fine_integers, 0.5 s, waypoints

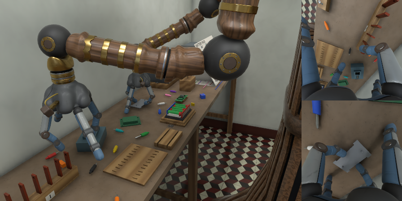R 665 -171 12, 0 0 -100, 100 -6 0, 48, tips 0 -35 165, 128 0 172, 0 32 164, -125 0 172. L 523 420 158, 1 0 -100, 36 93 0, 71, tips 0 45 179, 146 0 158, 0 -45 179, -144 0 160. Base. Camera 35 820 513, 46 -80 -39, -88 -47 -5
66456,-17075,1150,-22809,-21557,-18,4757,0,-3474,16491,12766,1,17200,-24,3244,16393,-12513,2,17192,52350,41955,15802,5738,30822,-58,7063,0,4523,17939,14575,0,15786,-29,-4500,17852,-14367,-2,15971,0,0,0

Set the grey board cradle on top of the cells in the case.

62928,-16164,9808,-22647,-21758,11,3300,0,-2659,16040,12971,1,17084,-24,2110,15783,-11672,2,17647,52347,41935,15815,5833,30802,-36,7075,0,4530,17937,14478,0,15822,14,-4554,17855,-14686,-2,15650,-41,23,-1
